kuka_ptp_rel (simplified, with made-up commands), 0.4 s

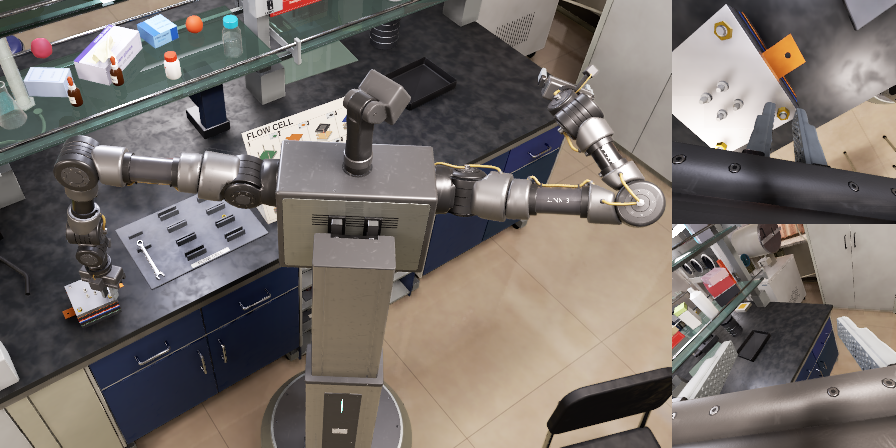R joints 61 113 -20 139 -61 -16 -28, 404 -540 644, 93 -22 -29, -28 -94 -18, 110. L joints 3 101 -95 99 2 3 -104, 57 681 88, 0 0 -100, -22 -98 0, 21. Torso joints 926. Base. Camera -1045 56 1710, 65 -1 -76, 3 -100 3

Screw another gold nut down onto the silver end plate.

R: PTP_REL {A1 -0.17, A2 0.02, A3 0.25, A4 -0.06, A5 -0.04, A6 0.09, A7 0.04}
L: PTP_REL {A1 5.47, A2 0.18, A3 -3.97, A4 0.10, A5 -1.48, A6 -0.14, A7 43.46}
